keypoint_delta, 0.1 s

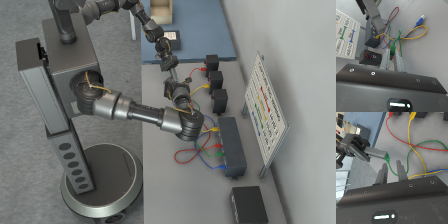R 47 1194 1135, 11 67 74, 67 50 -56, 25. L 41 1224 1214, 31 46 -83, -57 79 23, 13. Base. Camera 2139, 0 78 63, 100 0 0

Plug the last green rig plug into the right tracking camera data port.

R502500499498499501498500502 L519496487497484490478502493
